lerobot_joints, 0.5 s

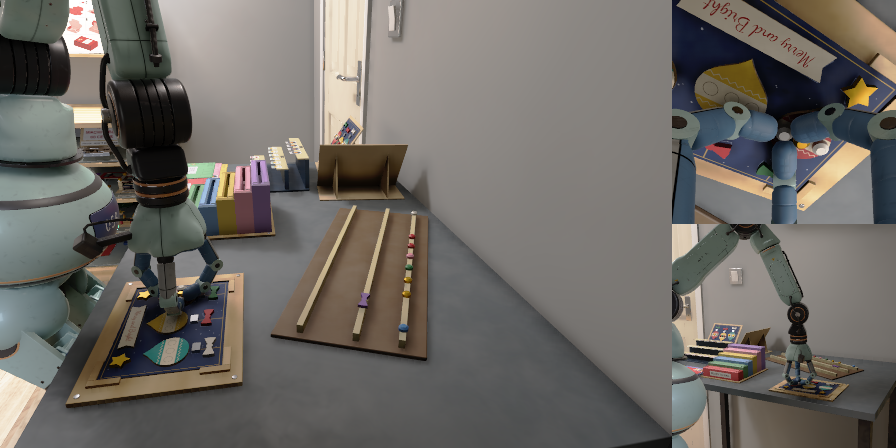R joints 52 34 117 17 24 -158, 238 -346 9, 0 0 -100, -1 100 0, 12, tips 0 -14 132, 11 8 131, -12 7 131. Torso joints 257. Base. Camera 349 -848 336, 18 90 -40, 98 -19 2
{"j1.pos": 51.8, "j2.pos": 34.3, "j3.pos": 117.4, "j4.pos": 16.9, "j5.pos": 23.6, "j6.pos": -157.7, "grip.pos": 8, "thumb_x.pos": 0.0, "thumb_y.pos": -14.0, "thumb_z.pos": 131.7, "index_x.pos": 11.3, "index_y.pos": 7.6, "index_z.pos": 131.5, "middle_x.pos": -11.8, "middle_y.pos": 7.2, "middle_z.pos": 131.5, "t1.pos": 256.7, "forward.pos": 0.0, "left.pos": 0.0, "turn_left.pos": 0.0}

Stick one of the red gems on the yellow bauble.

{"j1.pos": 52.0, "j2.pos": 32.5, "j3.pos": 117.6, "j4.pos": 15.9, "j5.pos": 25.2, "j6.pos": -156.8, "grip.pos": 14, "thumb_x.pos": 0.0, "thumb_y.pos": -18.8, "thumb_z.pos": 132.7, "index_x.pos": 15.9, "index_y.pos": 9.7, "index_z.pos": 132.6, "middle_x.pos": -15.0, "middle_y.pos": 9.2, "middle_z.pos": 132.5, "t1.pos": 256.8, "forward.pos": -0.2, "left.pos": -0.1, "turn_left.pos": 0.0}
